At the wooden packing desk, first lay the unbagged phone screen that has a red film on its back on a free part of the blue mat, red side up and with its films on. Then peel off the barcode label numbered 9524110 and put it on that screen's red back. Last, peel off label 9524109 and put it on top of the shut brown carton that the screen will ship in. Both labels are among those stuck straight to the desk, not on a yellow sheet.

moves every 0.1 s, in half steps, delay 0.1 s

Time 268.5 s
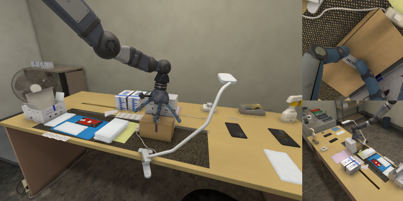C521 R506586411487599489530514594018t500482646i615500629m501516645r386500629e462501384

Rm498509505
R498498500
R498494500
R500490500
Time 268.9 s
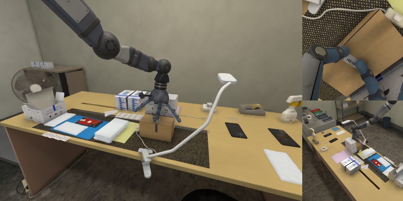C521 R506585411487599489530514594020t500482646i615500629m500519647r386500629e461501384

R500490500
R500492500m500499500
R500494500m501494497
hold
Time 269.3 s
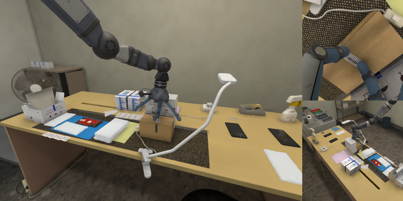C521 R506583411487599489530514594023t500482646i615500629m499522649r386500629e461501385

Rm501496498
hold
hold
R500502500501500496500m500499500
R500504498504500493500
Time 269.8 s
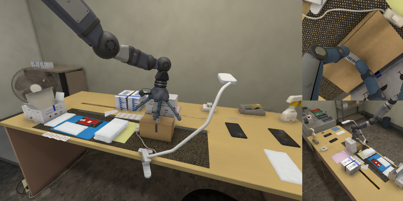C521 R506583411488599489530514594020t500482646i615500629m500518647r386500629e460501385

R498506498509500488500
R499506494515500481500
R496502491518500475500
R491492488518500473500t500498500m500502500
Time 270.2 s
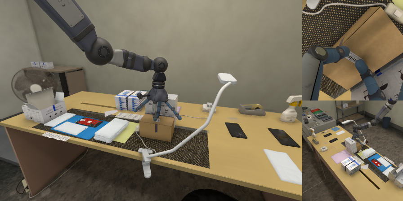C521 R506584410499600497531503595019t500482646i615500629m500517647r386500629e450510377

R482478488521500472500t500495500m500505500
R476468486521500470500t500492500m500508500
R470456481521500472500t500490500m500511500
R467446484520500474500t500489500m500512500
